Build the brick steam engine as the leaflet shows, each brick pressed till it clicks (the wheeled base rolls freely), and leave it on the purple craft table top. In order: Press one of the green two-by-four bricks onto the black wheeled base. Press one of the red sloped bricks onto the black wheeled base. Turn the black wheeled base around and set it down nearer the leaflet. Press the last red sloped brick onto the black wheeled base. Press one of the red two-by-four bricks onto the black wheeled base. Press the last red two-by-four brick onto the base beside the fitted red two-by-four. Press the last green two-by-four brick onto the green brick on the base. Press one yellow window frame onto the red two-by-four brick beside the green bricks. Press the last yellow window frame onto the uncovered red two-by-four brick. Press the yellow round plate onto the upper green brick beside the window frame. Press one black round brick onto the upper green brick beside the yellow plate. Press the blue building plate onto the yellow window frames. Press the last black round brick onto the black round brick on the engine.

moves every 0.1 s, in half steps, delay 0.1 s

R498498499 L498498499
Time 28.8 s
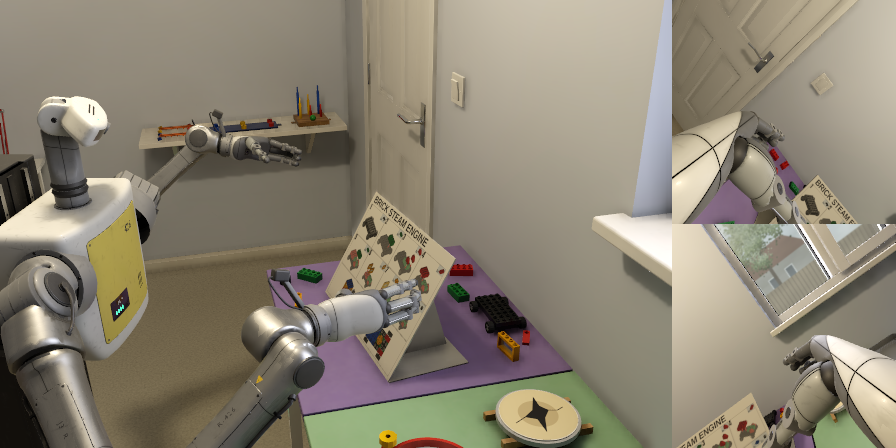C524 R513641503531525592595483472104t509490633i525612635m507613635r489613631e419682417 L459636683575516435438480424104t509510633i525388635m506387635r489387631e340679682

R498496499 L498494499
R499490497e500490500 L497488497e500490500
R497480497e498480499 L497478497e500480500
R496468499e500470500 L496468499e500470500
R496460499e502464501 L498460499e502462501
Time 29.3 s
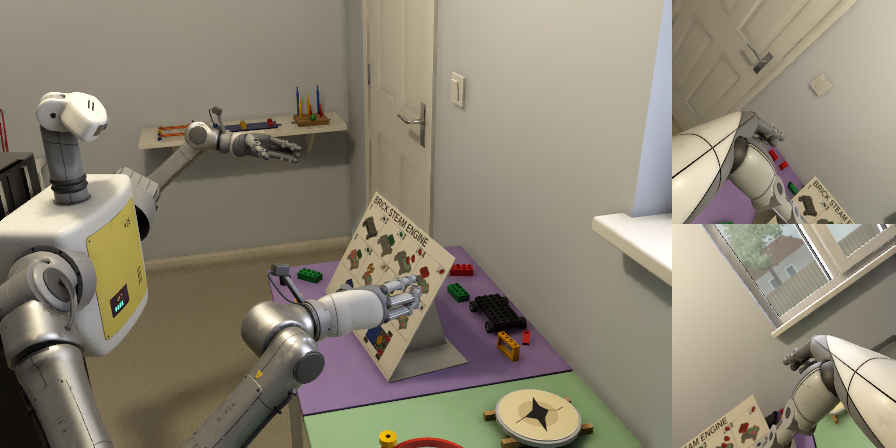C524 R513638503531525592595483472104t509490633i525612635m507613635r489613631e419680417 L459632682575516435439479424104t509510633i525388635m506387635r489387631e340677682

R498452499e504456501 L498452499e501454503
R499446497e504450499 L499444497e503448505
R499446497e504450499 L497446497e503450505
R496452499e502456501 L497454497e501456503
R496460499e499462502 L498460499e501462498
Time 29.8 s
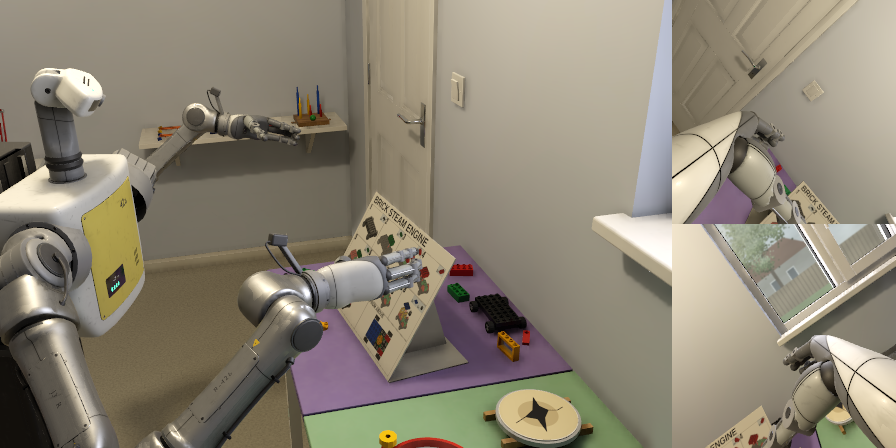C524 R513623503531525592595483472104t509490633i525612635m507613635r489613631e420665417 L459618682575516435439479424104t509510633i525388635m506387635r489387631e341662683

R498456499e500458500 L498456499e502458501
R499456497e500458500 L496456499e500458500
R499456497e500458500 L496456499e500458500
R496458499e499460502 L497458497e500458500
R496456499e500458500 L499456497e502456501
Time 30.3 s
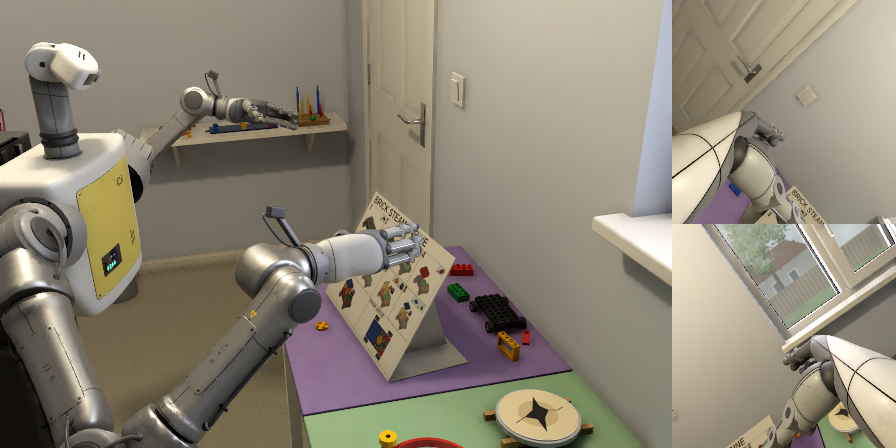C524 R514613503531525592595483472104t509490633i525612635m507613635r489613631e420656417 L459608683575516435439479424104t509510633i525388635m506387635r489387631e341653683

R498458499e500460500 L498458499e502458501
R499456497e500458500 L498454499e502458501
R498456499e500458500 L496454499e502456501
R496454499e500456500 L497454497e500456500
R496456499e500458500 L497456497e500456500
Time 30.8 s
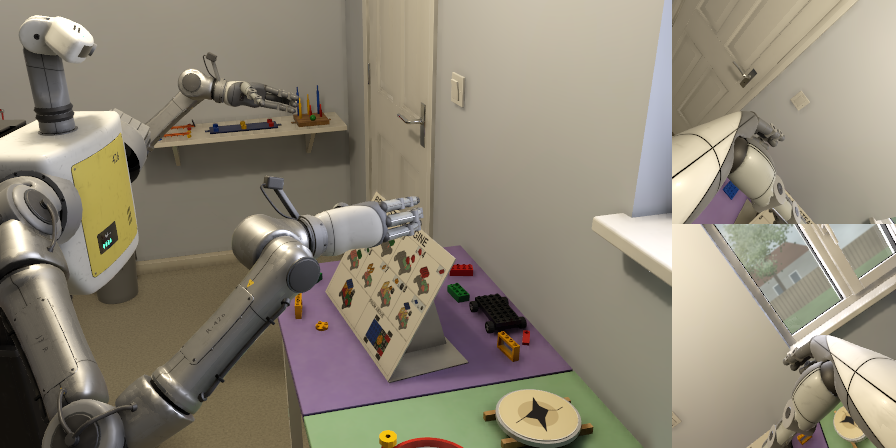C524 R514602503531525592595483472104t509490633i525612635m507613635r489613631e420645417 L459597683575516435439479424104t509510633i525388635m506387635r489387631e341642683

R497458497e500458500 L498456499e502458501
R499460497e500460500 L498458499e502460501
R499458497e502460501 L497456497e502458501
R496458499e502460501 L497458497e500460500
R496458499e500460500 L496458499e500460500
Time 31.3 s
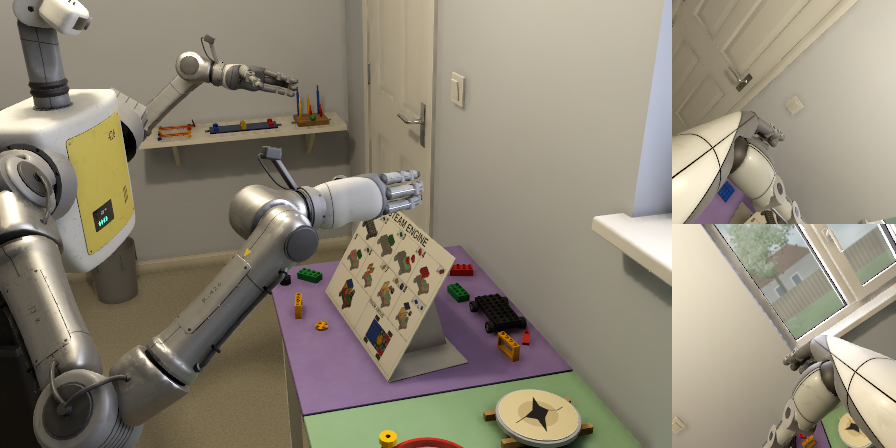C524 R514591503531525592595483472104t509490633i525612635m507613635r489613631e420634417 L459586682575516435439479424104t509510633i525388635m506387635r489387631e341631683

R496458499e499460502 L496458499e500460500
R498460499e499462502 L498460499e501460498
R499468497e495464503 L499466497e499464496
R497476497e496474501 L497476497e499474496
R496486499e497486501 L497486497e500488500
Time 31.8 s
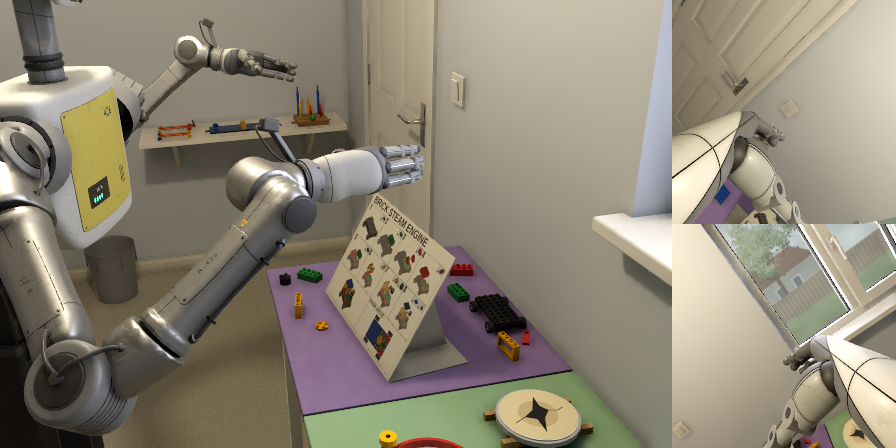C524 R514581503531525592595483472104t509490633i525612635m507613635r489613631e419623417 L459576683575516435438479424104t509510633i525388635m506387635r489387631e340620682

R496494499
hold
hold
hold
L496496499
B500501497
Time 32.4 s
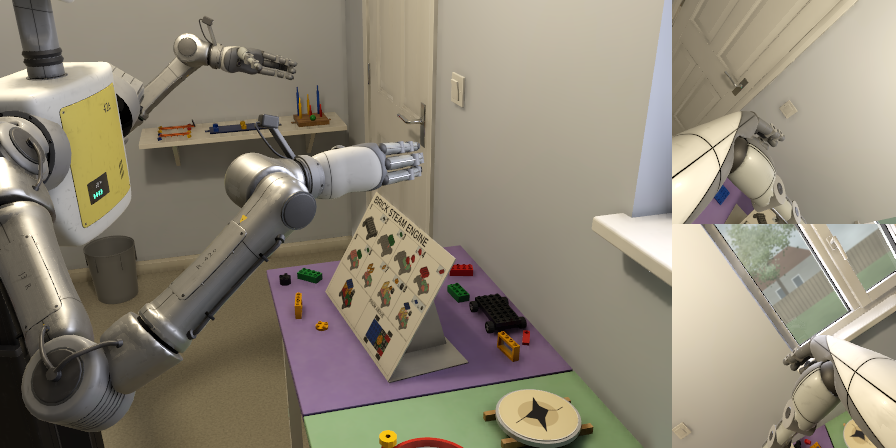C524 R513581503531525592595483472104t509490633i525612635m507613635r489613631e419622417 L459576682575516435439479424104t509510633i525388635m506387635r489387631e340619682

B502503489
B504507477
B506511465
B508514454
B510517445
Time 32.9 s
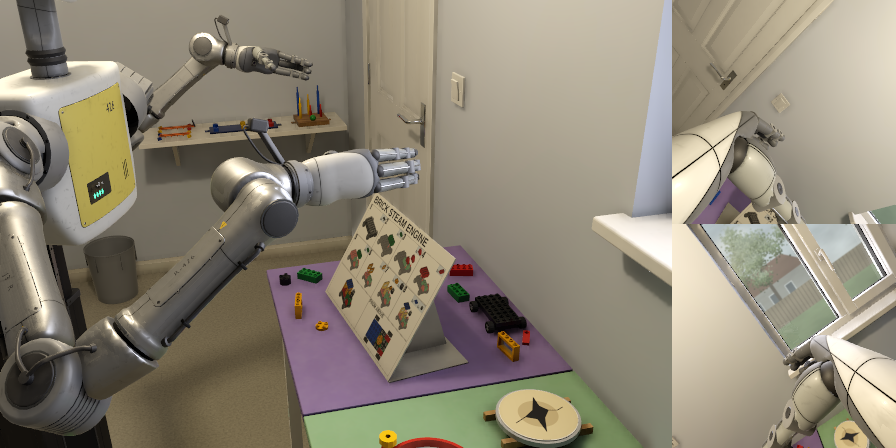C524 R511581493538525589592483465104t509490633i525612635m507613635r489613631e412622416 L472575677569516430433480429104t509510633i525388635m506387635r489387631e351619685

R498498500 B511519437
B512521429
B513523425
B514524422
B515523421
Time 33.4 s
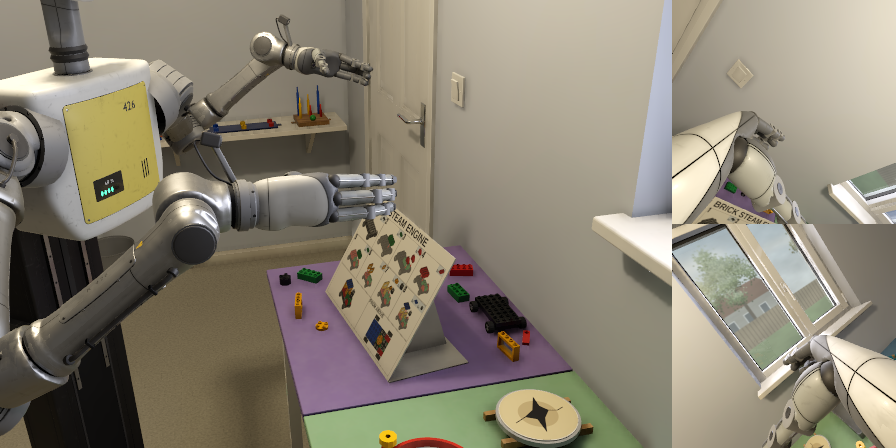C524 R501581467559525576581483443104t509490633i525612635m507613635r489613631e387622417 L508575655550516415417480448104t509510633i525388635m506387635r489387631e391619693

B515523422
B514522425
B512521431
B511519437
B509516447
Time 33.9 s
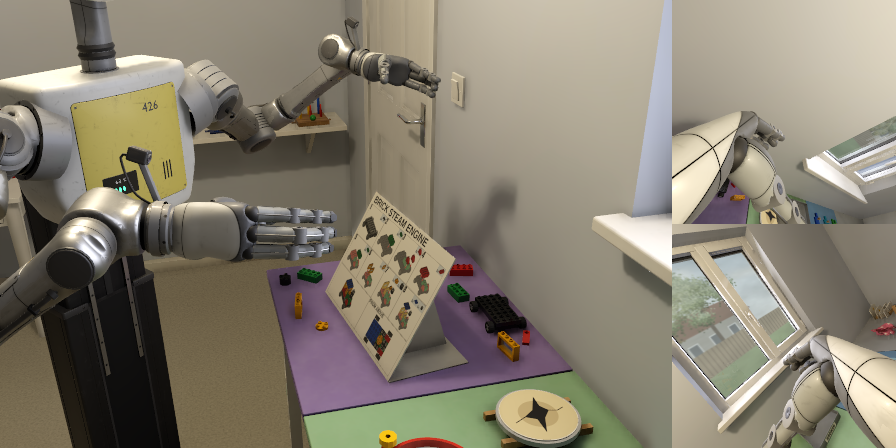C524 R483581441578525557562483423104t509490633i525612635m507613635r489613631e358622424 L541576620524516404406479473104t509510633i525388635m506387635r489387631e439619688

B507513456
B505510468
B504506479
hold
hold
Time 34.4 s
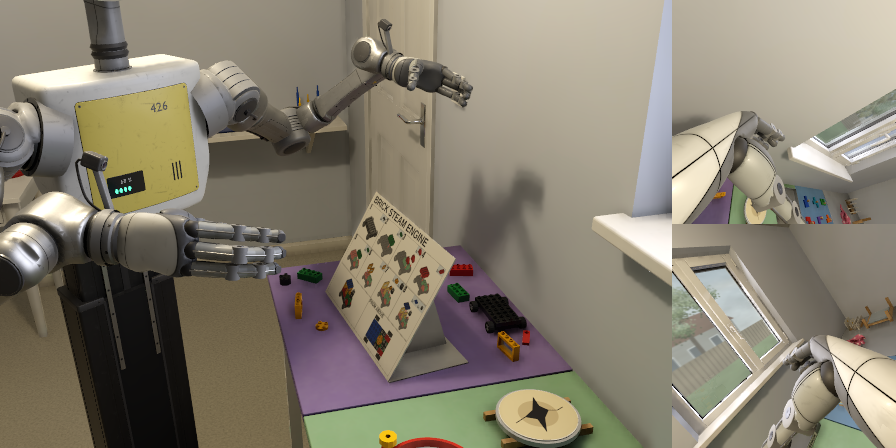C524 R472581432585525547552483416104t509490633i525612635m507613635r489613631e345622431 L552576602512516402403479485104t509510633i525388635m506387635r489387631e463619681

hold
hold
hold
hold
hold
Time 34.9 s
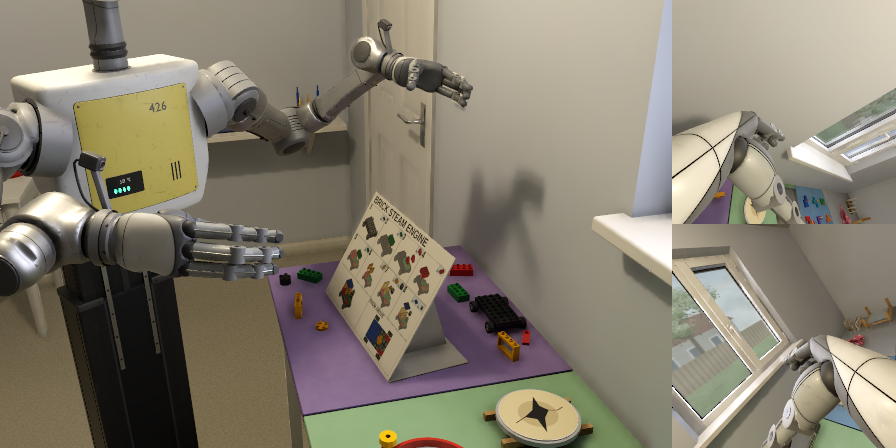C524 R472581432584525547552483416104t509490633i525612635m507613635r489613631e344622431 L552576602512516402403479485104t509510633i525388635m506387635r489387631e463619681

hold
hold
E508504
E532515
E565530
E597544
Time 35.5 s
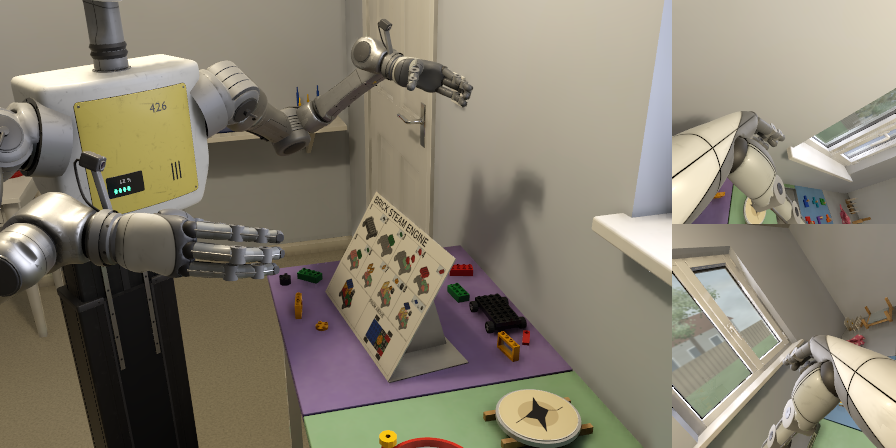C524 R472580432584525547552483416104t509490633i525612635m507613635r489613631e344622431 L552575602512516402403479485104t509510633i525388635m506387635r489387631e463619681

E616552
E616552
E597544
E563529
hold
